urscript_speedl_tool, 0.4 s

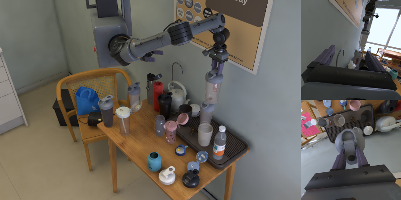R 346 930 1432, 0 100 0, -57 0 82, 34. L 27 1056 1812, 83 -17 -53, -53 0 -85, 94. Base. Camera 1410, -1 62 78, 100 2 0

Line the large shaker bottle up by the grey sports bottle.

speedl(in_tool([0.054, 0.215, 0.037, -0.01, 0.00, 0.31]), a=5) # right
rq_move(254) # right
speedl(in_tool([0.000, 0.000, 0.000, 0.00, 0.00, 0.00]), a=5) # left
rq_move(0) # left
set_base([0.000, 0.000, 0.000])
